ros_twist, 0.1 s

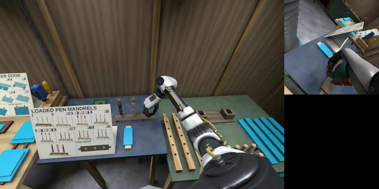R 456 -373 947, 0 0 -100, 24 97 0, 17, tips 15 30 124, 24 62 126, 6 61 125, -10 43 56, -22 42 51. Base. Head -33 41. Camera 61 -52 1557, 63 -41 -66, -55 -84 0

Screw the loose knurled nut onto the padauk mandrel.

twist: {linear: {x: 0.128, y: -0.043, z: 0.181}, angular: {x: 0.00, y: 0.00, z: 0.00}}
gripper: {position: 0.002}
thumb: {thumb_x: 0.000, thumb_y: 0.000, thumb_z: 0.000}
index: {index_x: 0.000, index_y: 0.000, index_z: 0.000}
middle: {middle_x: 0.000, middle_y: 0.000, middle_z: 0.000}
ring: {ring_x: 0.000, ring_y: 0.000, ring_z: 0.000}
little: {little_x: 0.000, little_y: 0.000, little_z: 0.000}
cmd_vel: {linear: {x: 0.000, y: 0.000}, angular: {z: 0.00}}
head: {pan: 0.00, tilt: 0.00}
